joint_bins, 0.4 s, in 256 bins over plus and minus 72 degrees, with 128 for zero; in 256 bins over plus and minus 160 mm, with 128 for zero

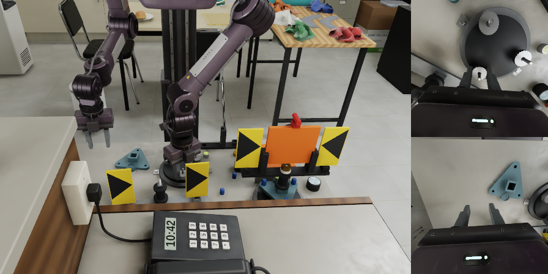R joints -25 -5 9 107 4 -82 -19, 312 -270 111, 0 0 -100, -10 100 0, 44. L joints 66 -4 -134 62 -43 -5 -161, 390 1 42, 0 0 -100, -56 83 0, 31. Torso joints 931. Base. Camera 1193 -2 764, -81 7 -58, 7 100 3

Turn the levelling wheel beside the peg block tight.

128 128 128 128 128 128 128 101 128 128 128 128 128 128 128 103 128 128 128 128
